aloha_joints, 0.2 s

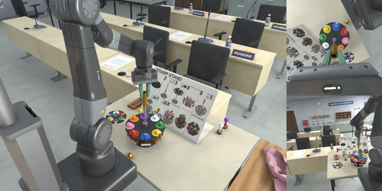R joints -19 11 109 0 60 139, 385 42 289, 0 0 -100, -87 50 0, 21. Torso joints 524. Base. Camera -223 -562 850, 59 59 -55, 70 -71 -2
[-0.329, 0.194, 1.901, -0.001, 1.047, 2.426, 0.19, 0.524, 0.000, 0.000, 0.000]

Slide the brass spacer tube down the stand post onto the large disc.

[-0.329, 0.203, 1.909, -0.001, 1.028, 2.426, 0.00, 0.524, 0.000, 0.000, 0.000]
